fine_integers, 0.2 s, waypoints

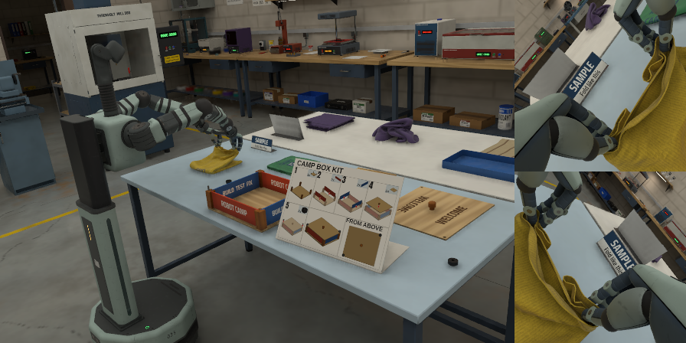R 676 -63 886, 3 12 -99, 94 33 7, 0, tips 13 30 106, 19 43 106, 2 43 106, -11 39 103. L 672 81 884, 3 -12 -99, -94 33 -7, 0, tips 12 -31 105, 14 -44 106, 4 -41 104, -11 -38 103. Base. Camera -827 -1928 1613, 62 71 -34, 72 -68 -10
67554,-6274,88554,-17766,-25289,-1789,34,1322,2985,10562,1873,4281,10570,246,4278,10623,-1076,3900,10285,67212,8123,88376,17860,-25247,1744,0,1195,-3105,10499,1442,-4411,10579,403,-4116,10447,-1086,-3790,10255,0,0,0

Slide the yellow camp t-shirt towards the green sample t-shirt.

68482,-6220,86476,-17773,-25303,-1810,0,1499,5663,9392,1597,2801,9877,389,3408,10151,-1052,3888,10241,68105,8148,86386,17879,-25246,1768,0,1535,-5539,9441,1657,-2875,9926,434,-3683,10174,-1083,-3871,10251,4,0,0
